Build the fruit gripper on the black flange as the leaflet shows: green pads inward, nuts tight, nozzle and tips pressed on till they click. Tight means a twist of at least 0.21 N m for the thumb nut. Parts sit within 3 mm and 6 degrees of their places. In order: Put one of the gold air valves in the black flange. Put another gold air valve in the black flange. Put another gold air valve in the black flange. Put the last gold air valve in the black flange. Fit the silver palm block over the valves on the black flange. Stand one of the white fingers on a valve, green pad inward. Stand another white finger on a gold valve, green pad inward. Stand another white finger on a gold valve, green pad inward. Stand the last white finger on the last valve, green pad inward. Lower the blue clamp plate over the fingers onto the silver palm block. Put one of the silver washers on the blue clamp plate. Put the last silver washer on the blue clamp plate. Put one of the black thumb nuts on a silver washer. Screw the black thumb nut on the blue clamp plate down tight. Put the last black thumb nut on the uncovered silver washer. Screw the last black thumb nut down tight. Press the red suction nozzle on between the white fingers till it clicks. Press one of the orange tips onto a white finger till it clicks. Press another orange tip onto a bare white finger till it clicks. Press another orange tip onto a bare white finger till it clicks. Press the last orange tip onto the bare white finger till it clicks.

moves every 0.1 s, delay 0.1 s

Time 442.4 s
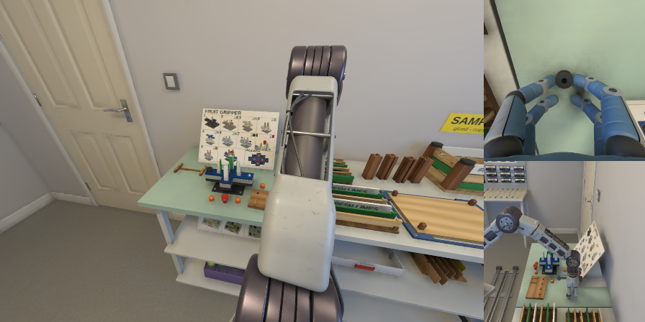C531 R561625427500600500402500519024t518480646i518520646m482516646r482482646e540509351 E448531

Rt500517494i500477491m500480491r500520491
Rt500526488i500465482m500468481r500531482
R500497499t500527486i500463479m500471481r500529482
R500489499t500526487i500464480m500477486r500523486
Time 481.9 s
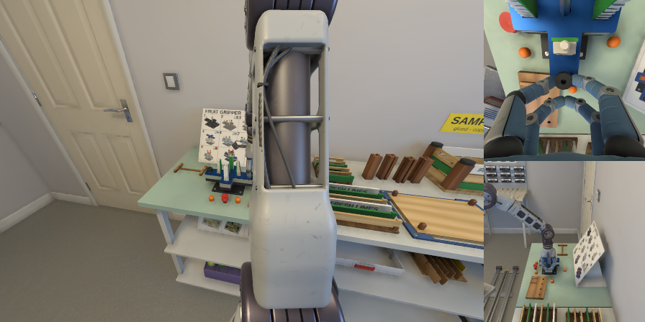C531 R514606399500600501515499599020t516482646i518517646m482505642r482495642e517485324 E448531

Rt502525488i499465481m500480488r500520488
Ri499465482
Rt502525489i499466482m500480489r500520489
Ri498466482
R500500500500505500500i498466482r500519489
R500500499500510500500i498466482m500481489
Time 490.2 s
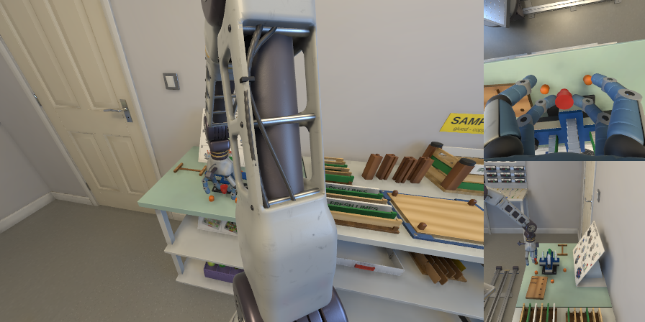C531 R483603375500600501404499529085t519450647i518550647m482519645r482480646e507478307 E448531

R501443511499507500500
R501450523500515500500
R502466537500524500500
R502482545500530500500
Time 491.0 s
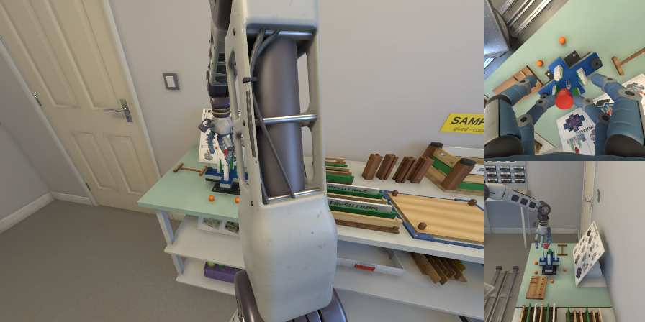C531 R484582399500600500432500574085t519450647i518550647m482519645r482480646e507481313 E448531

R500522506501504500500
R500516502
R500507499
R500503500
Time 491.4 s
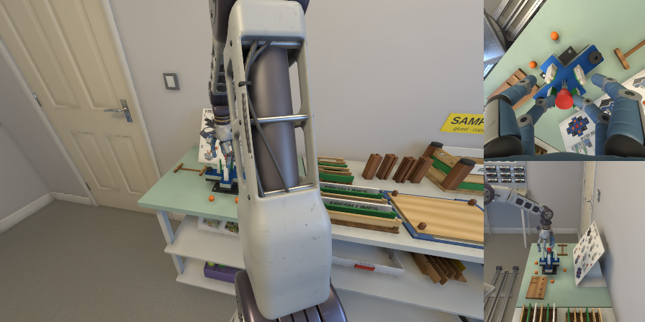C531 R484590401500600501437499578085t519450647i518550647m482519645r482480646e506483319 E448531

hold
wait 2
R500504501499500500500
R500508501
R500509501499500500500
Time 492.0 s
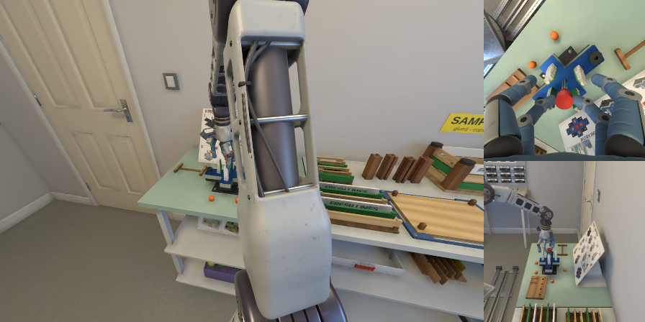C531 R484591401500600500437500577085t519450647i518550647m482519645r482480646e506484321 E448531

R500507500
hold
R500504500
hold
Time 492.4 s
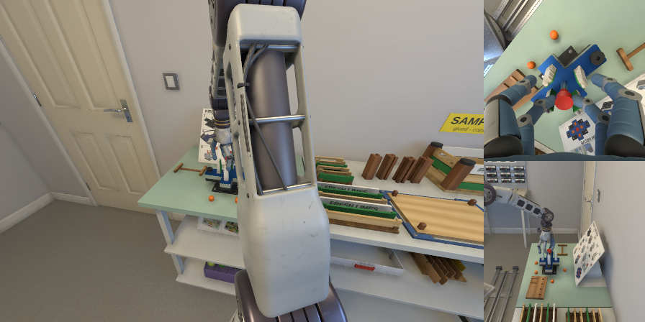C531 R484592402500600500437500577085t519450647i518550647m482518645r482480645e506484321 E448531

hold
R500505500
R500507500
R500510500
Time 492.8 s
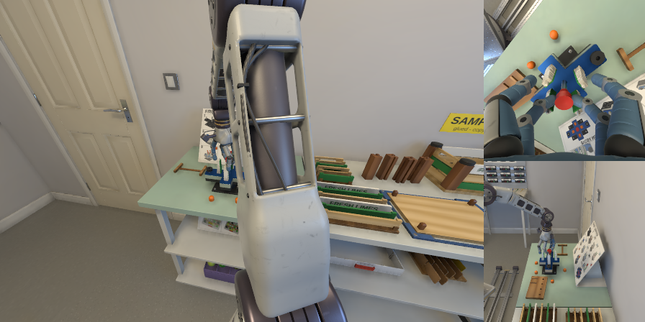C531 R484593402500600500437500578085t519450647i518550647m482518645r482480645e506484321 E448531

R500511499
hold
hold
R499503500
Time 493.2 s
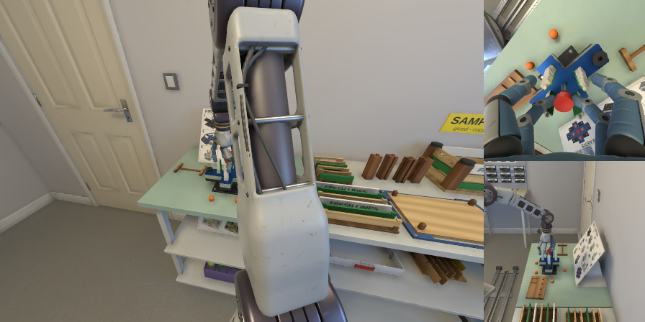C531 R484595402500600500437500577085t519450647i518550647m482518645r482480645e505485322 E448531

hold
hold
R500499499
R500497499
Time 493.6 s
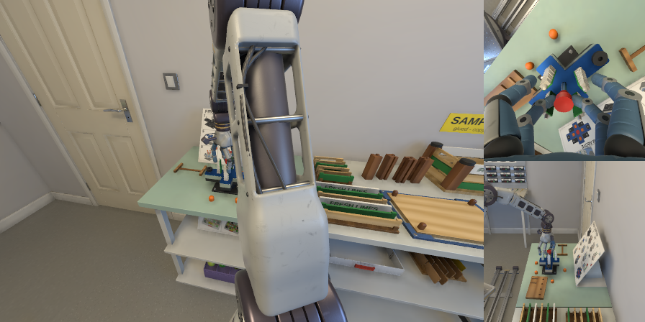C531 R484595402500600500437500577085t519450647i518550647m482518645r482480645e505485322 E448531

R499497500
hold
hold
R500498500
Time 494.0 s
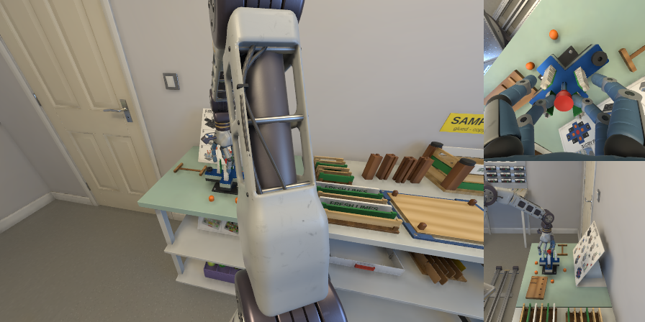C531 R484595402500600499437500577085t519450647i518550647m482518645r482480646e506485322 E448531

Rm500506500r500496500
Rm500509500r500493500
Rm500508499r500491500
Rm500508500
Rm500501501r500500501
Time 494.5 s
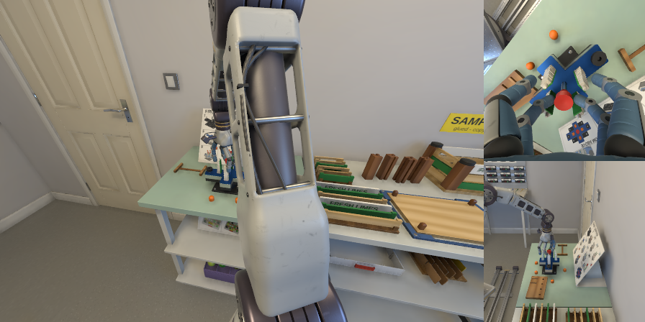C531 R484594402500600500437500577085t519450647i518550647m482525645r482474646e506485322 E448531

Rr500503501
Rm500497501
hold
hold
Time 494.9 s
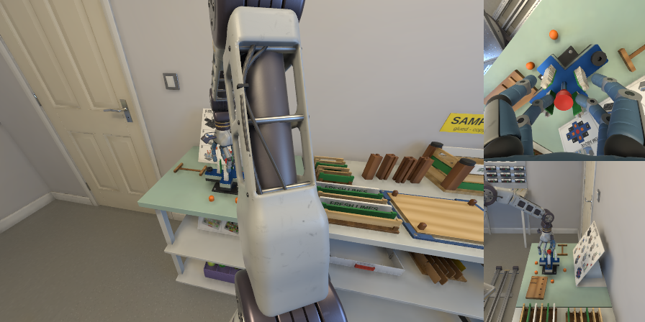C531 R484594402500600500437500577085t519450647i518550647m482525646r482475647e506485322 E448531

Rr500501500
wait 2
R500492500t500505500i500498500m500497501r500503500
R502483503500501500500t500509500i500494500
R510479513500504500500t500512500i500491500m500498500
R519482527500508500500t500512500i500489500
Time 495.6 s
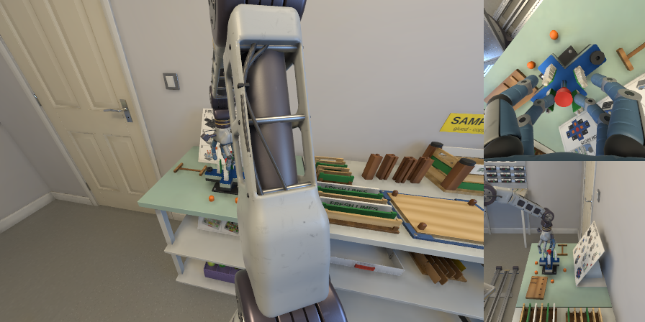C531 R485590403500600500438500578075t519456647i518547647m482523647r482478647e507484321 E448531

R528485539500512500500t500511500i500489500
R532488545500514500500t500511500i500488500
R534495548501514500500t500511500i500488500
R532506545501513500500t500506500i500488500
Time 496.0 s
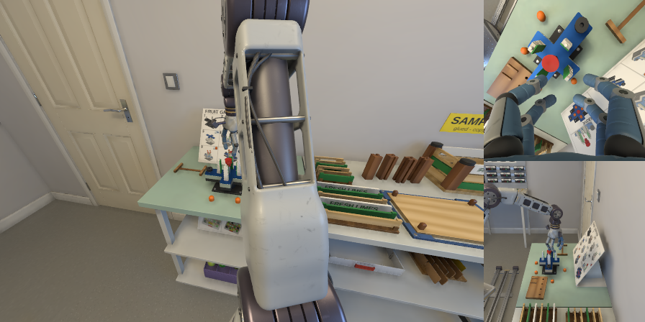C531 R496584419500600500452500588048t519470647i518534647m482522646r482478647e510490333 E448531

R523528532501510499500t500506500i500494500
R512547518500506499500i500494500
R504557507t500503499i500496499m500496499r500504499
R501556502t500501500m500499500r500499500
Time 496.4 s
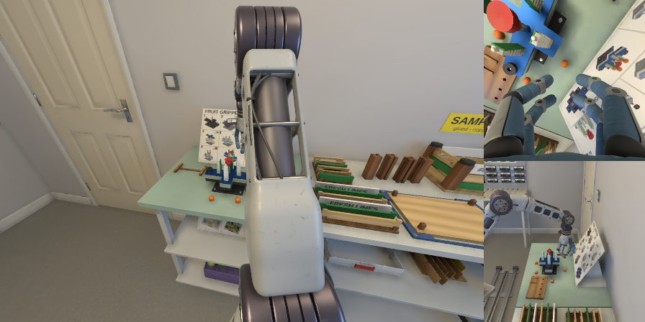C531 R504594430500600500462500593033t519477647i518526647m482522646r482478647e512497342 E448531

R500548499i500498500r500499500
R499538500i500499500
R500525500m500501500
R500516500
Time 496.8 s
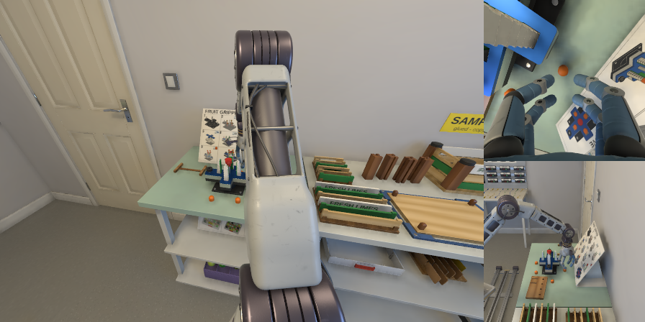C531 R504616431500600500463500593029t519478647i518522647m482521646r482478647e511505350 E448531

R500507500
R500503500
hold
hold
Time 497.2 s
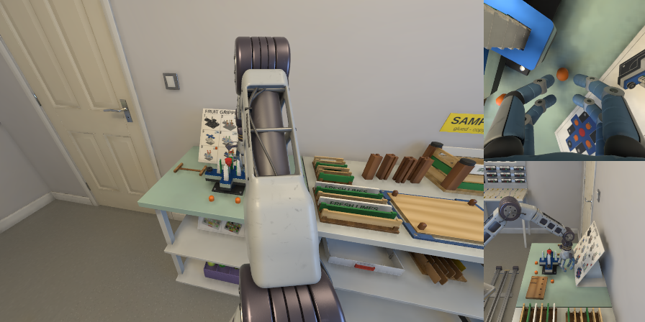C531 R504618431500600500463500593029t519478647i518522646m482522646r482478647e511505351 E448531

hold
R500507499
R501515498
R501517498
R501512499501500500500
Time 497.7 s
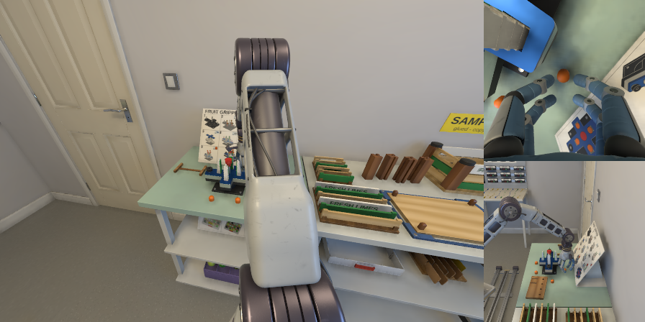C531 R504622430500600500463500593029t519478647i518522646m482522646r482478647e511507352 E448531

R500507500
hold
hold
hold
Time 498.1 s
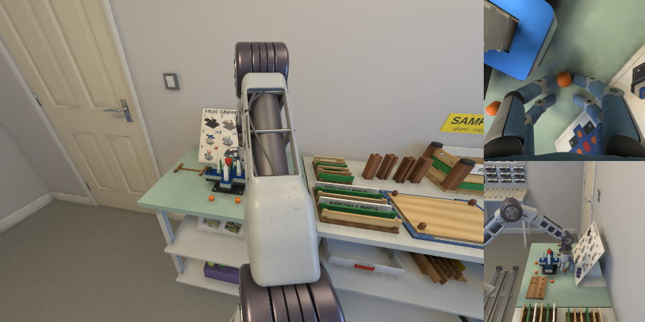C531 R504625430500600501463499593029t519478647i518522646m482522646r482478647e511507353 E448531

Rt500504500i500497500m500497500r500503500
Rt500508500i500493500m500494500r500507500
Rt500506500i500490500m500491500r500510500
Rt500506500i500495500m500496500r500505500
Rt500501499i500500499m500496500r500505500
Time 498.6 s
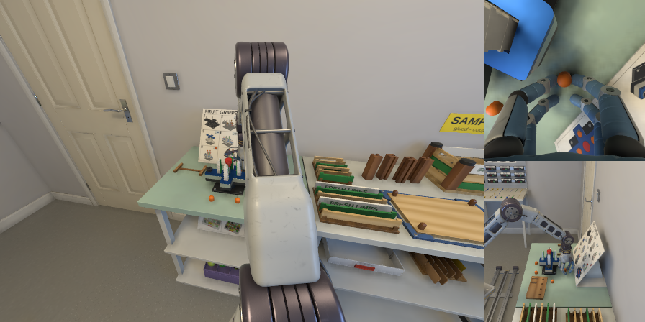C531 R504625430500600501463499593019t519483648i518517647m482515646r482486647e511507353 E448531

Rt500507497i500491496m500494497r500507497
Rt500518492i500474488m500479490r500522489
Rt500527487i500462479m500468481r500532480
R500496500t500530483i500458474m500469479r500531478
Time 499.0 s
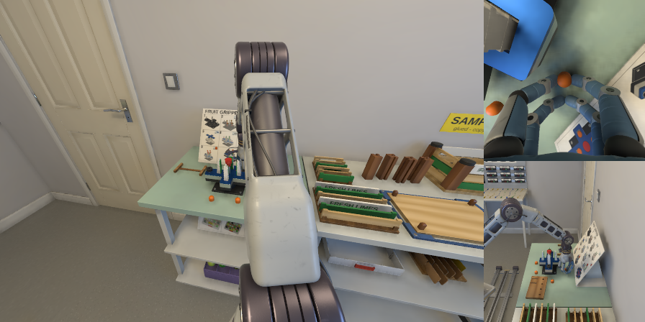C531 R504625430500600501463499593016t519485647i518516646m482506643r482495642e511507353 E448531

R500488500t500529484i500459475m500471481r500528481
R500476500i500460477m500473483r500527483
R500464500t499527485i500461477r500526483
R499454498500499500500i500461478m500474484
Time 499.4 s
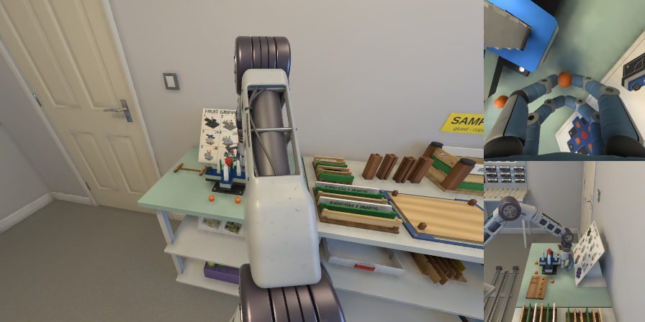C531 R504618430500600501463499593015t519485646i518516646m482505642r482496642e511505351 E448531

R496447495500496500500
R490446489499491500500t500526486i500462478r500526484
R483449483499484500500
R479456479499481500500
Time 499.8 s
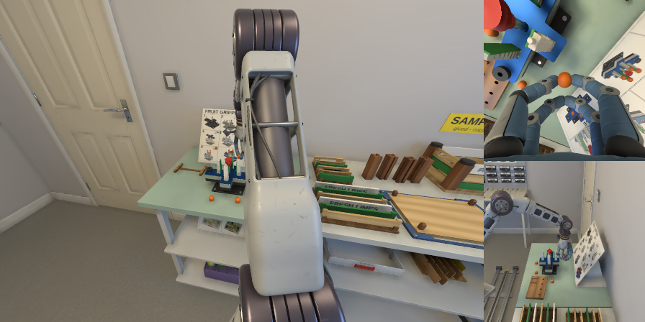C531 R501594426500600501451499587015t518486646i518517646m482505642r482496643e511495339 E448531

R479463478500480500500
R483476482500483500500i500462479m500475485r500525484
R487490486499487500500
R492503492499492500500t500525487
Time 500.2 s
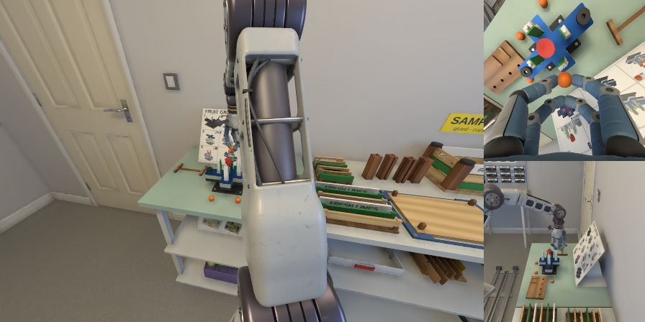C531 R494584419500600501433499574015t518486646i518517646m482505643r482496643e509489331 E448531

R495508496
R499508499
R500505500
hold
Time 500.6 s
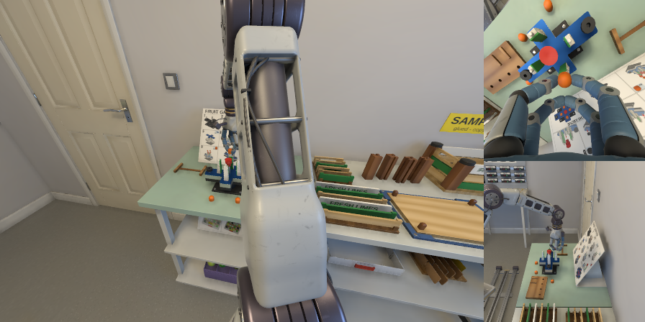C531 R492586417500600501430500571015t518485646i518516646m482505643r482496643e508489330 E448531

hold
Ri499463480m500476485r500524485
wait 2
R501503499
R501507499i499463479
R501509499
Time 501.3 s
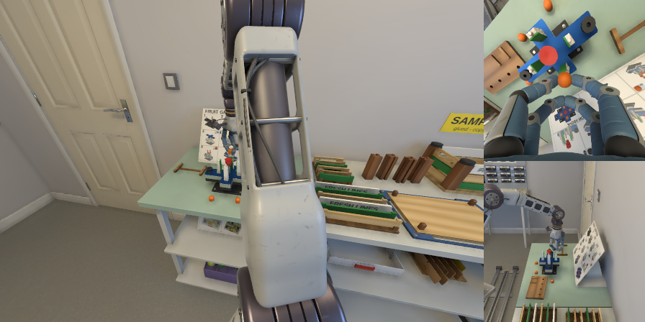C531 R493587417500600500430500571015t518486646i518517646m482506643r482496643e508489330 E448531

R500507500
R500505500
hold
Ri499462478r500525484
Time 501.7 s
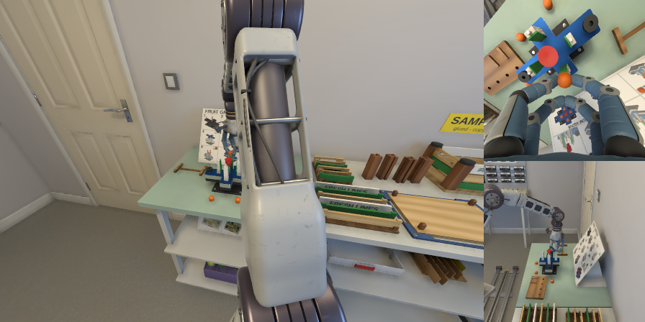C531 R493589417500600501430500571015t518486646i518517646m482506643r482496643e508489331 E448531

hold
Ri499462478m500475484
R500505500i499462479
R500507500i499462479
R500509500i499462478
R500510499i499462478
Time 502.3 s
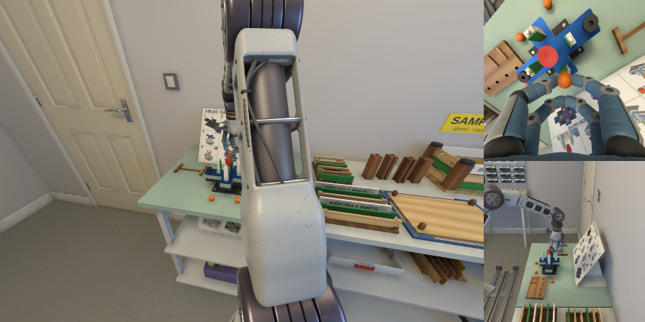C531 R493590417500600501430499571014t518486646i518516646m482505643r482496643e508490331 E448531

Rt501525487i498463479
Ri498465480m500475485
Ri498465480
hold
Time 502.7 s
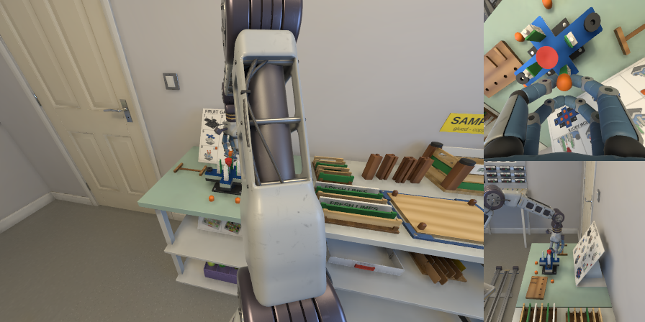C531 R493591417500600501430499571003t519491644i518510644m482505643r482496643e508490332 E448531

Rt500518490i500471483m500477486r500523486
Rt500517491i500473485m500479488r500521488
Rt500516492i500474486m500480489r500520489
R500500500i500475487m500481489r500519489
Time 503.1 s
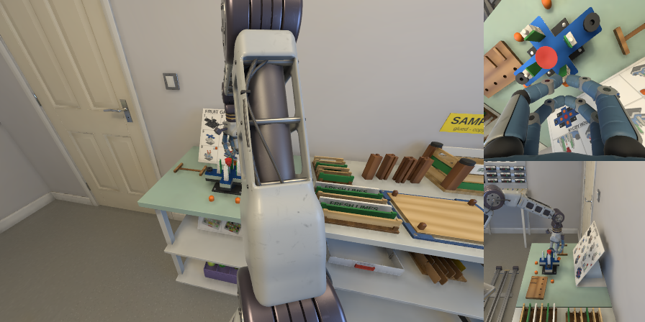C531 R493591417500600501430499571004t519491644i518511645m482506643r482496643e508490332 E448531

R500498500t500515492m500481490
Rt500514493i500476488m500482491r500518490
R501498499i500477488m500483491r500517491
Rt499513493i500478488m500484491r500516491
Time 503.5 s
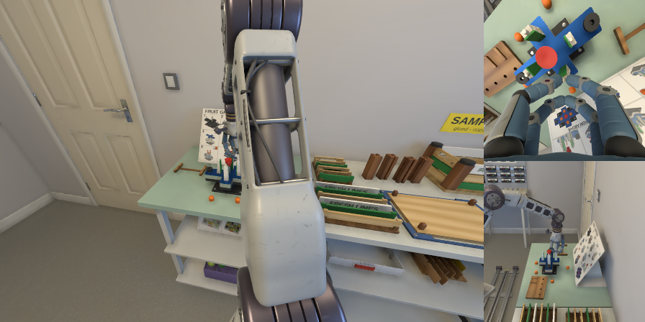C531 R493591417500600501430500571004t519491645i518510645m482506643r482495643e508490331 E448531

Rt499512494i500479489m500485492r500515492
R500499500i500480489r500514492
Rm500486493r500514493
Rt500507496i500485492m500491495r500509495
